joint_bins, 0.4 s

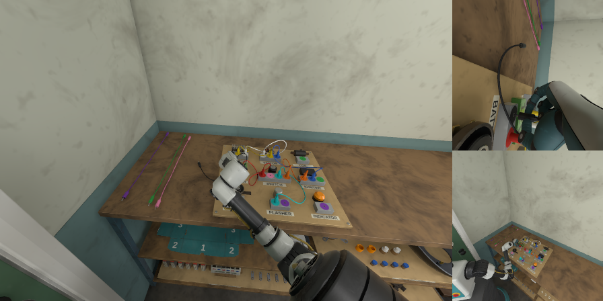R joints 8 29 111 -12 -71 -12, 482 -480 44, 9 -74 -66, 100 9 4, 1, tips 18 35 106, 21 57 108, 6 45 63, -10 43 55, -22 42 51. Torso joints 309. Base. Head -41 34. Camera 90 -63 561, 59 -54 -60, -65 -76 4

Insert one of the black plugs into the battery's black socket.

128 127 128 127 128 127 0 127 130 127 128 127 128 128 128 128 128 128 128 128 128 128 128 128 128 128 128 128
